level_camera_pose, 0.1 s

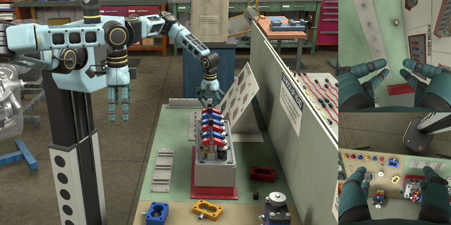R -153 432 1037, 0 100 0, -3 0 100, 112, tips 19 -66 131, 19 66 131, -19 66 131, -19 -66 131. L 180 697 1705, 2 100 8, 96 1 -27, 26, tips 19 21 109, 19 -21 109, -19 -19 131, -19 19 131. Base. Camera 831, -1 40 92, 100 2 0
R462608509500600500497500600112t500500500i500500500m500500500r500500500 L545674676502600508596501473026t500500500i500500500m500500500r500500500 B500500500

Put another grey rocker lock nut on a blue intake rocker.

L546679684498600509598500522026i500501500r500500501
